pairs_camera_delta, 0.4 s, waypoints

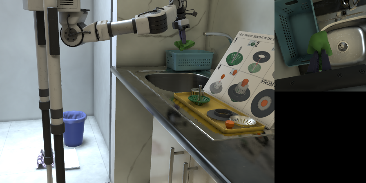R 257 -280 1592, 20 92 33, 30 26 -92, 9. Base. Camera 1196, 4 -96 -28

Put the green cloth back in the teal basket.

position x=+37 y=+1 z=+91 rotation rx=+0.0 ry=+0.2 rz=+0.3 grip=-4 | base forward=+0 left=+0 turn_left=+0.0
